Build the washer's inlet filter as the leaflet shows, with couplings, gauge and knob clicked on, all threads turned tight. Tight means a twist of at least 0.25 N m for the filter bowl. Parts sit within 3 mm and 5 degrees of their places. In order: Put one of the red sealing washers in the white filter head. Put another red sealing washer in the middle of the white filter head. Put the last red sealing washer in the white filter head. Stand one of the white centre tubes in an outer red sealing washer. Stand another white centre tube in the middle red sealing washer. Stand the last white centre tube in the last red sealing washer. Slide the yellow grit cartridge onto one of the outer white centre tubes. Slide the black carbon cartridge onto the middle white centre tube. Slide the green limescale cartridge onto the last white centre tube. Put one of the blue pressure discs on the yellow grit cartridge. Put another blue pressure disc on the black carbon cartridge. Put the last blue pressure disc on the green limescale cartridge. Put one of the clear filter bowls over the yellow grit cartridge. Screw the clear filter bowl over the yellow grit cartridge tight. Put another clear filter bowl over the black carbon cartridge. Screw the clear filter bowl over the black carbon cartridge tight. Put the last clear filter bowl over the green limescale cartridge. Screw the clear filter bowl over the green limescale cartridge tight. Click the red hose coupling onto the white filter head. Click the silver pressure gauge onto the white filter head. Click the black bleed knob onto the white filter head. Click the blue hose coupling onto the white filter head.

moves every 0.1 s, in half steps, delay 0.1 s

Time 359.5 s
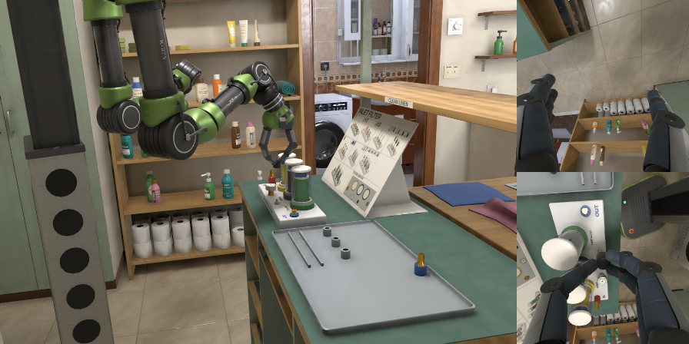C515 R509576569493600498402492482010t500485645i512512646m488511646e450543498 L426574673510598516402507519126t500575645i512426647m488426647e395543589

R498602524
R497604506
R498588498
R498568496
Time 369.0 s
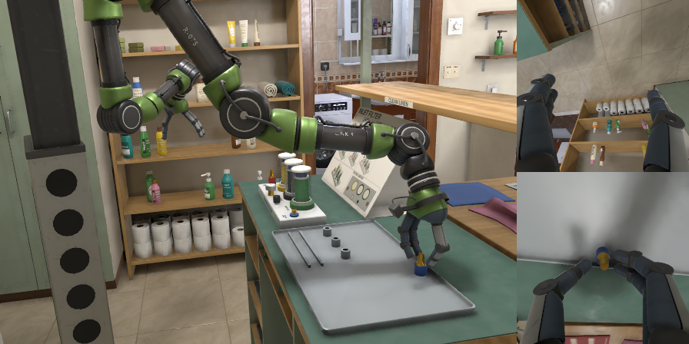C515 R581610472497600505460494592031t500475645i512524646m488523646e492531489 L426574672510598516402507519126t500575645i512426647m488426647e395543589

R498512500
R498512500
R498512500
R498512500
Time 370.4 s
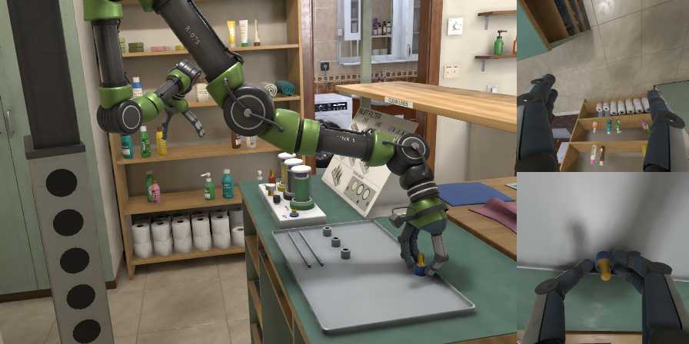C515 R581615472498600505460494592025t500479645i512521646m488521646e494530489 L426574672510598516402507519126t500575645i512426647m488426647e395543589

Rt500505500i500496500m500496500
Rt500505500i500495500m500496500
Rt500499500i500501500m500496500
Rt500504498i500497499m500498499
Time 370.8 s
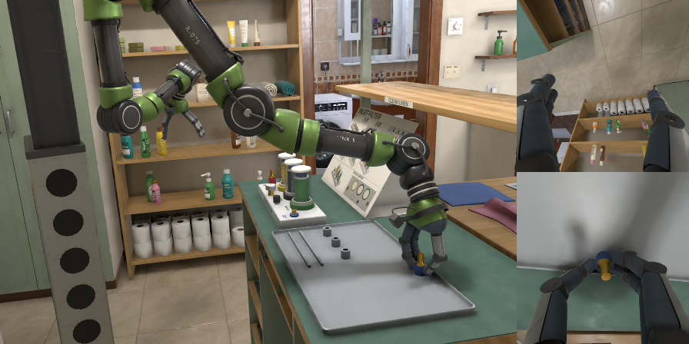C515 R581615472498600505460494592018t500483646i512518647m488517647e494530489 L426574672510598516402507519126t500575645i512426647m488426647e395543589

Rt500512495i500491497m500493497
Rt500518492i500487495m500489495
R496486502t500513495i500489496m500491497
R493466505m500491497
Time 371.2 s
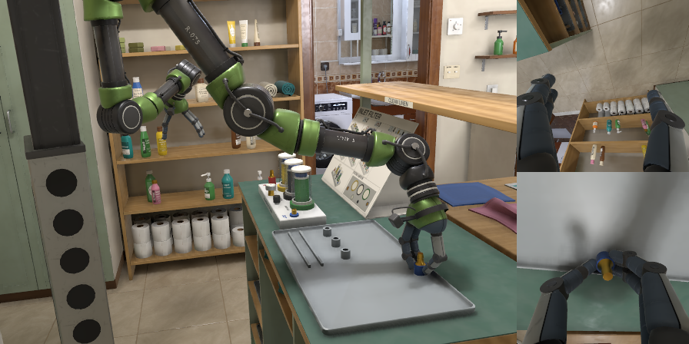C515 R581615472497600505460494592015t500485644i512517646m488516646e494530489 L426574672510598516402507519126t500575645i512426647m488426647e395543589

R480446522
R459436548
R437436576500502500500t500512495i500488496m500490496
R423440593t500514494i500487495m500488496
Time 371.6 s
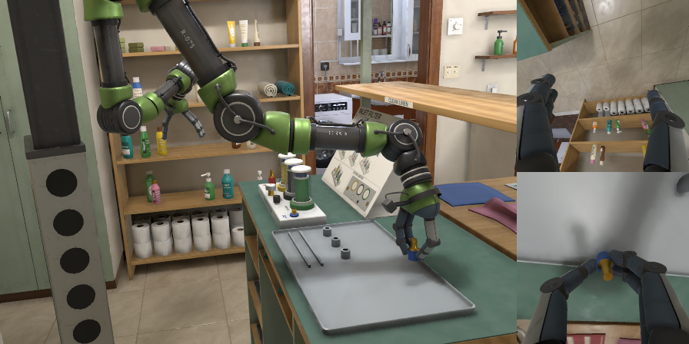C515 R577607477498600505461495592015t500485644i512517646m488516646e488533490 L426574672510598516402507519126t500575645i512426647m488426647e395543589

R416446601t500516493i500485494m500487495
R414450602502502500500t500517493m500486495
R414454604
R414456604
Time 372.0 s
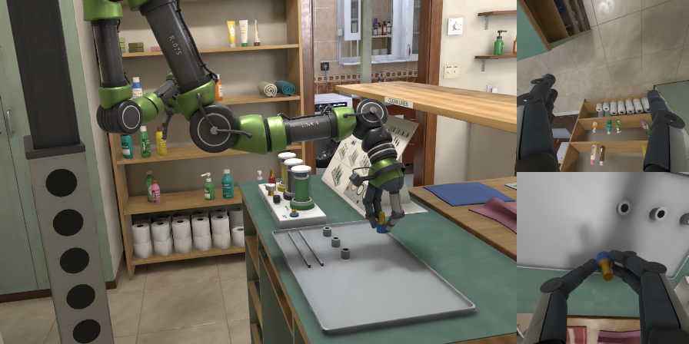C515 R564597494499600505462495592014t500485644i512517646m488516646e474539494 L425574672510598516402507519126t500575645i512426647m488426647e395543589

R414458606500502502500
R414460604
R414460606500504502500
R412462606
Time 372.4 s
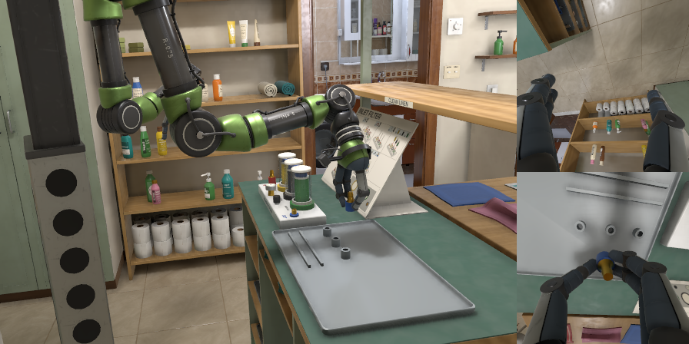C515 R551591510499600505462495593014t500485644i512517646m488516646e463541497 L426574672510598516402507519126t500575645i512426647m488426647e395543589

R412464606504502500500
R412464606506502497500
R412466604511502491500
R410470604518502484500
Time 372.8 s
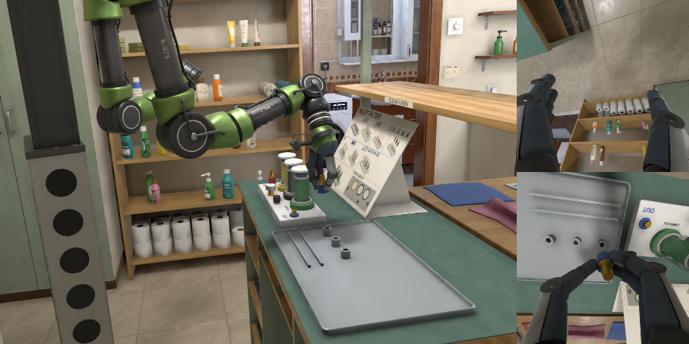C515 R535584530501600506464494593014t500485644i512517646m488516646e457542498 L426574673510598516402507519126t500575645i512426647m488426647e395543589

R415490597520502484500
R426520585
R446554563504502502500
R472578538491502515500
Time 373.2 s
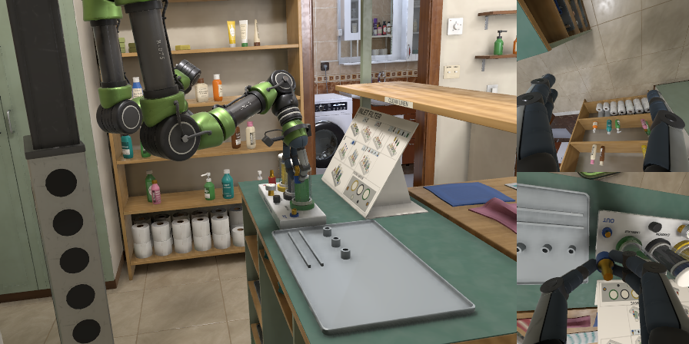C515 R523583545509599514464490593014t500485644i512517646m488516646e450543495 L425574673510598516402507519126t500575645i512426647m488426647e395543589

R490584517484500519500
R499574506486500517500
R498554500491500511500
R496528498495500506500
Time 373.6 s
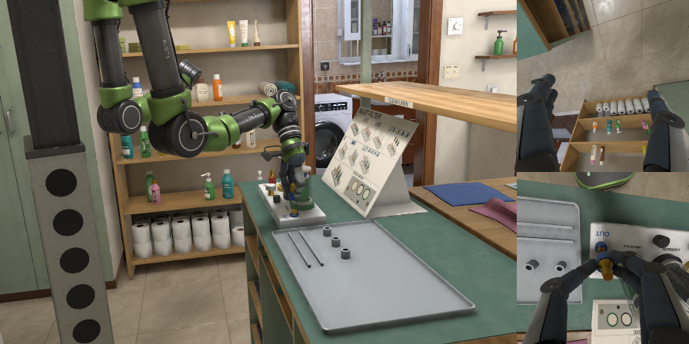C515 R520596550500600507465493594014t500485644i512517646m488516646e454543500 L426574673510598516402507519126t500575645i512426647m488426647e395543589

hold
R498502498
hold
hold
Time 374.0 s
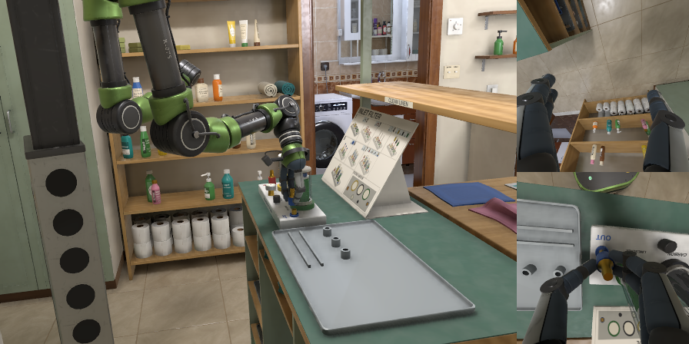C515 R519600550498600505465494594014t500485644i512517646m488516646e455542501 L425574672510598516402507519126t500575645i512426647m488426647e395543589

hold
hold
R498500498
R498504496502500500500t500516494i500484494
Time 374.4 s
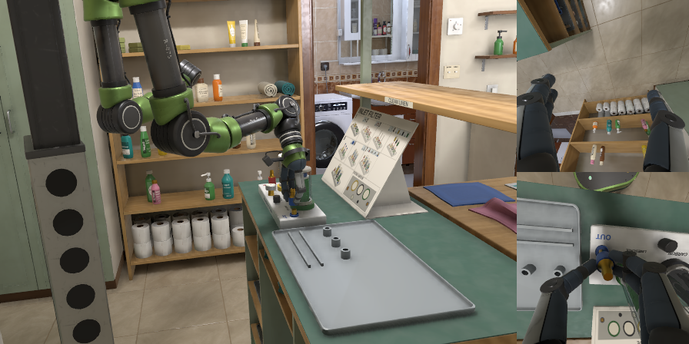C515 R520600550498600505465494594014t500485644i512517646m488516646e455542501 L426574673510598516402507519126t500575645i512426647m488426647e395543589

R500510496504500500500
R500512496504500502500
R500514496504500502500
R500512496
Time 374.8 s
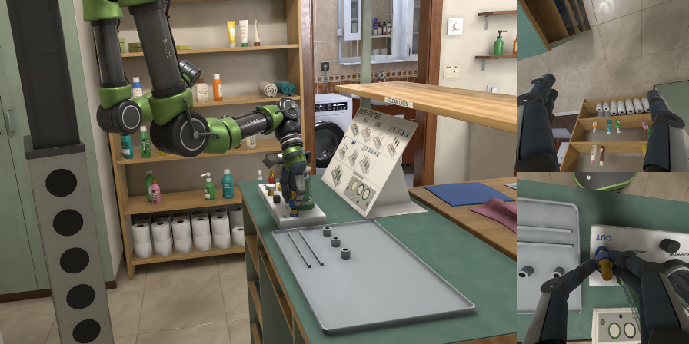C515 R520602549497600507466493594014t500485645i512516646m488516646e454542500 L425574673510598516402507519126t500575645i512426647m488426647e395543589

R500512496
R498512498502500500500
R498514498
R498514498
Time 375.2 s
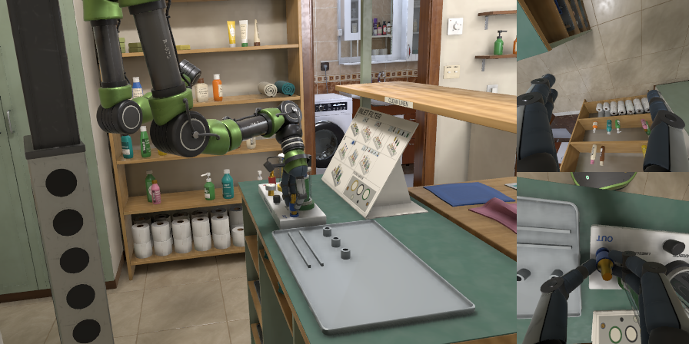C515 R520604549497600508466491593014t500485645i512516646m488516646e455543500 L425574673510598516402507519126t500575645i512426647m488426647e395543589

R498516498
R498518498
R498518498
R498518498
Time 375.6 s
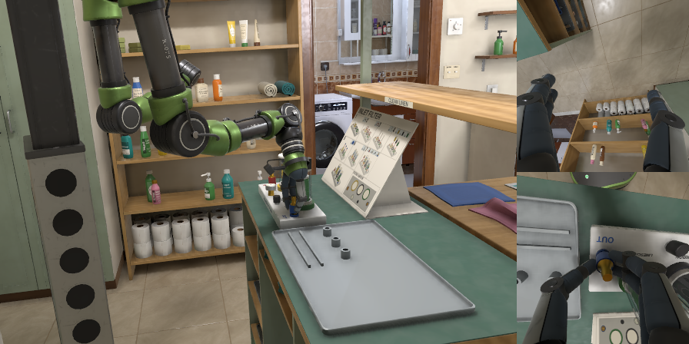C515 R520606549497600508466491593014t500485645i512516646m488516646e455542500 L425574673510598516402507519126t500575645i512426647m488426647e395543589

R498522498
R498524498
R498528498t500517492i500486495m500487495
R498526498
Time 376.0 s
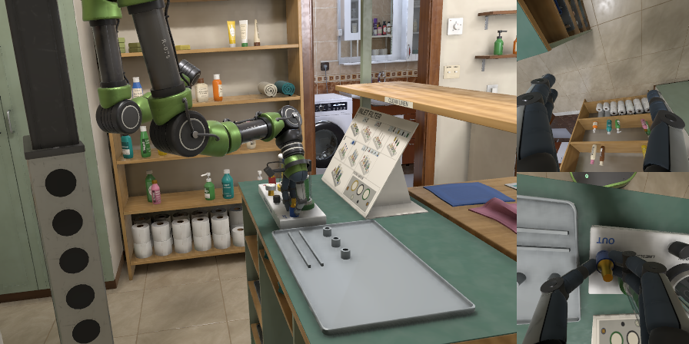C515 R520607549497600508466491593014t500485644i512516646m488516646e455542500 L425574672510598516402507519126t500575645i512426647m488426647e395543589

R498526498
R500500498
hold
hold
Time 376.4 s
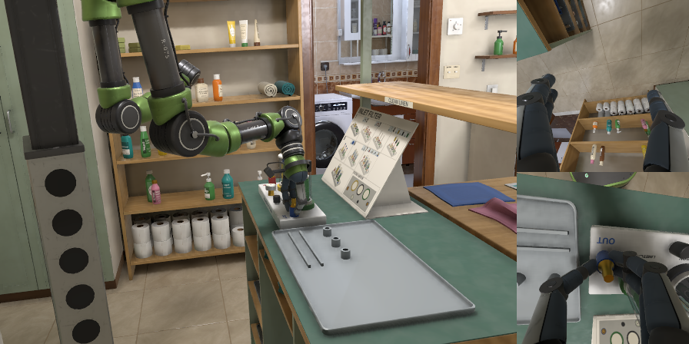C515 R520607549497600509466491593014t500486643i512517646m488516645e455542500 L425574672510598516402507519126t500575645i512426647m488426647e395543589

hold
hold
hold
R498498500
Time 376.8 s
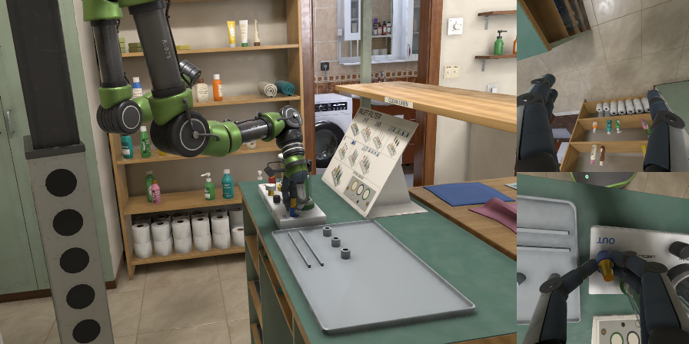C515 R520607549496600508466491593014t500486644i512517646m488516646e455543500 L425574673510598516402507519126t500575645i512426647m488426647e395544589

R498496500
R498494500
R498492498
hold
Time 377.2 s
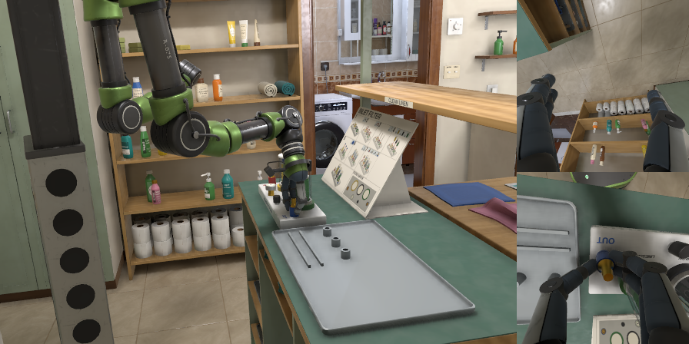C515 R520607549496600508466491593014t500485644i512517646m488516646e455543500 L426574673510598516402507519126t500575645i512426647m488426647e395544589

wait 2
Rt500509497i500493498m500493498
R498492500t500500499i500499500m500499500
R498490500t500499500i500501500m500501500
R498488498t500498500i500503500m500503500
R498474498t500497500i500504500m500504500
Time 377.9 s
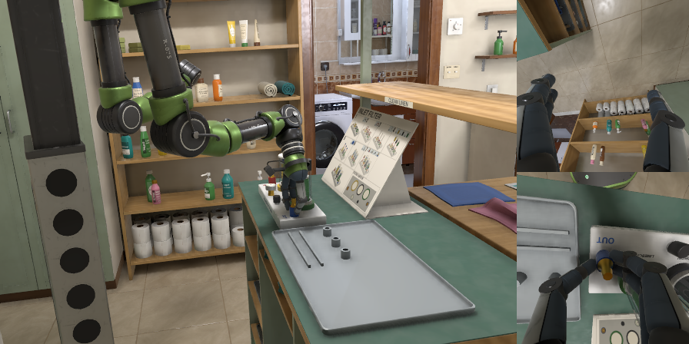C515 R520606549496600508466491593017t500484644i512518647m488517647e455543500 L426574673510598516402507519126t500575645i512426647m488426647e395543589

R498458498502500498500i500503499m500503499
R498432498507500495500t500497500
R496410496513500489500t500497501i500502500m500502500
R495390493518500482500t500497501
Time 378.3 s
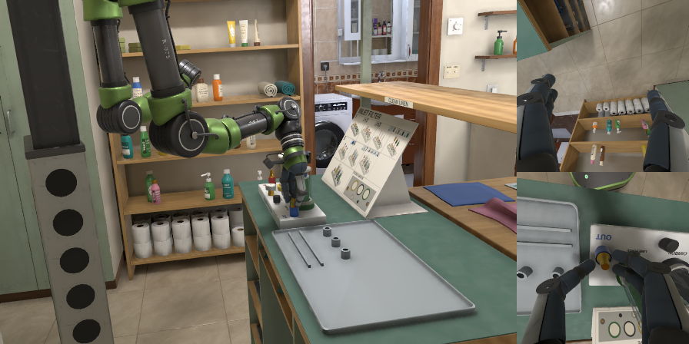C515 R520601549497600509466491593023t500481644i512521646m488521646e454543499 L425574673510598516402507519126t500575645i512426647m488426647e395543589

R487382491522502478500t500497501
R460396480522502476500
R429420469522502476500m500501500
R407448461518500480500t500499500
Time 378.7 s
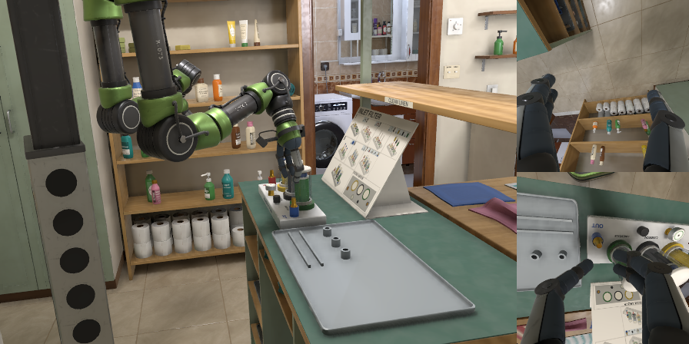C515 R518581548509597521465484592028t500477645i512523647m488522646e447543493 L425574673510598516402507519126t500575645i512426647m488426647e395543589

R403468459511500485500
R415482464507500491500
R434490472503502494500
R461494484
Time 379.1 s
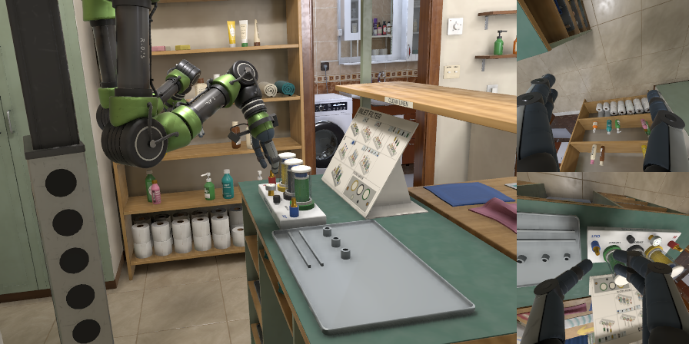C515 R503574542520594529463480591029t500476645i512523647m488523646e434542477 L425574672510598516402507519126t500575645i512426647m488426647e395543589

R483498492
R494500497
hold
hold
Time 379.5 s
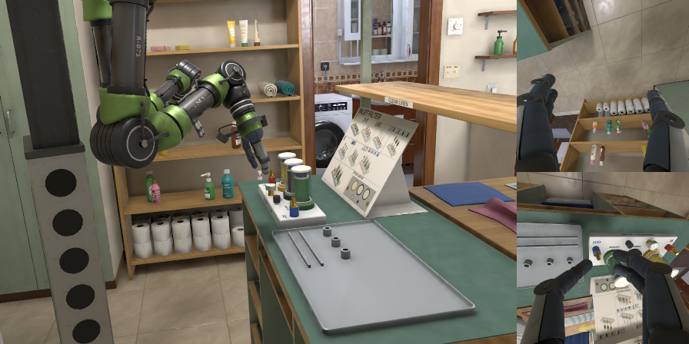C515 R498573540521593529463480591030t500476645i512523647m488523646e432541472 L425574672510598516402507519126t500575645i512426647m488426647e395543589

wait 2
Rt500491500i500509500m500509500
Rt500483500i500517500m500517500
Rt500476500i500524500m500524500
Rt500473500i500527500m500527500
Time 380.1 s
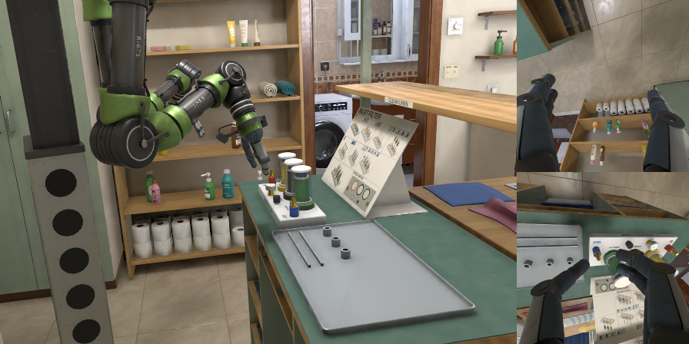C515 R498573540521594529463480591044t500469646i512530647m488530646e432541472 L425574672510598516402507519126t500575645i512426647m488426647e395543589

Rt500473500i500528500m500528500
Rt500473500i500527500m500528500
Rt500483500i500517500m500519500
Rt500489499i500511499m500511499
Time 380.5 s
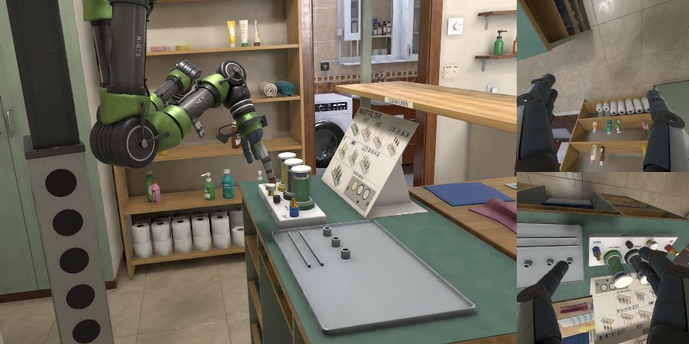C515 R498573540521594529463480591111t500436646i512563648m488563647e432541473 L425574673510598516402507519126t500575645i512426647m488426647e395543589

hold
Rm500501500
hold
hold
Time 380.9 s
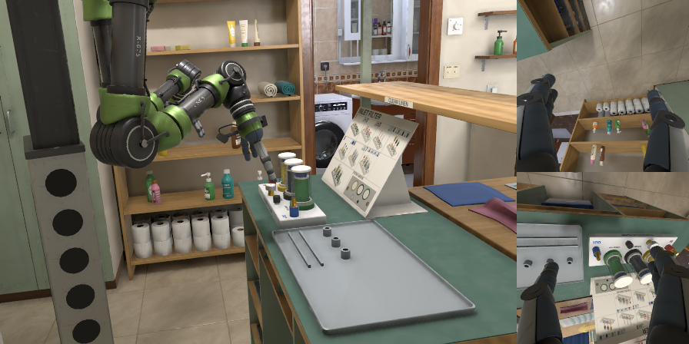C515 R498573540521594529463480591126t500425645i512574647m488574647e432541473 L425574673510598516402507519126t500575645i512426647m488426647e395543589

hold
hold
hold
hold
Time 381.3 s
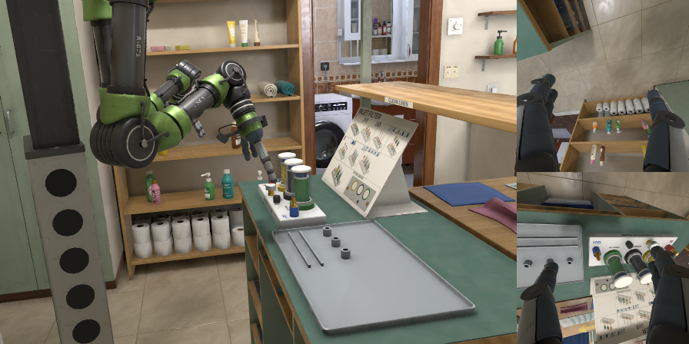C515 R498573540521594529463480591126t500425645i512574647m488574647e432541473 L425574673510598516402507519126t500575645i512426647m488426647e395543589

hold
hold
hold
hold
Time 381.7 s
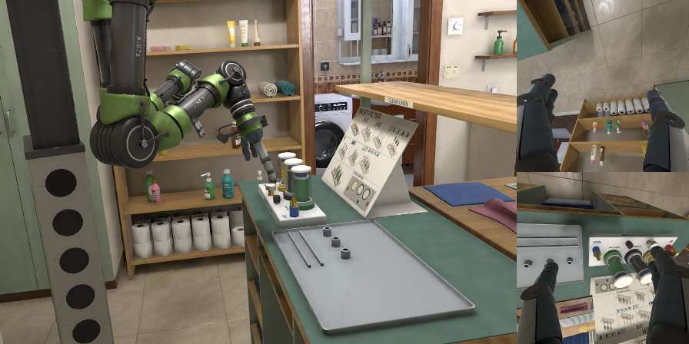C515 R498573540521594529463480591126t500425645i512574647m488574647e432541473 L425574673510598516402507519126t500575645i512426647m488426647e395543589

done
